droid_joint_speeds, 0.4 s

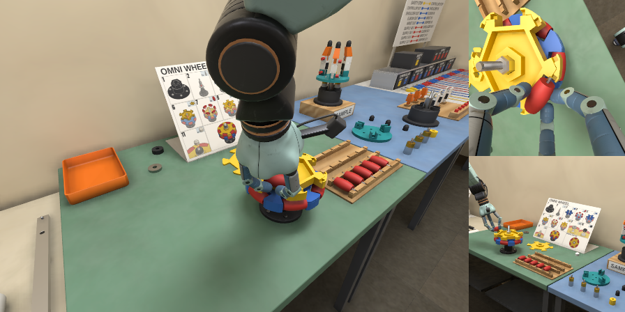R joints 0 7 124 -40 38 -79, 391 -100 130, 13 -40 -91, -32 85 -42, 21, tips 0 -30 148, 11 6 147, -11 6 147. Torso joints 211. Base. Camera 214 167 376, 62 -60 -51, -71 -71 -2

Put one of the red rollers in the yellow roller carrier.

[0.01, 0.03, 0.04, -0.07, -0.09, 0.09, 0.95, 0.000, 0.000, 0.000, 0.000, 0.000, 0.000, 0.000, 0.000, 0.000, 0.000, 0.000, 0.000, 0.000]
